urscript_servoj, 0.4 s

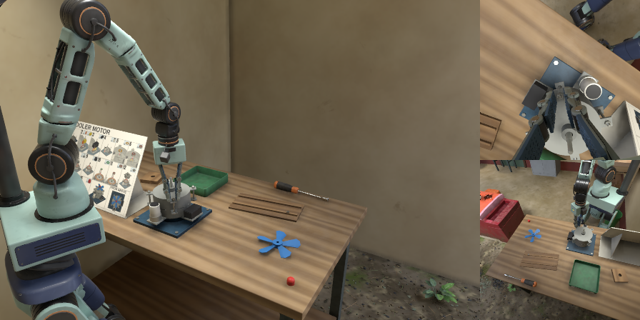R joints 22 15 29 135 -14 33 -54, 361 28 132, 0 0 -100, -95 32 0, 16. Torso joints 393. Base. Camera -111 -1040 742, 52 76 -39, 82 -57 0
servoj([0.3769, 0.2636, 0.5011, 2.3488, -0.2369, 0.5688, -0.9394])
rq_move(225)
set_torso([0.393])
set_base([0.000, 0.000, 0.0000])

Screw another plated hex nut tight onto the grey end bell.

servoj([0.4700, 0.2785, 0.6024, 2.3490, -0.2896, 0.5763, -1.3884])
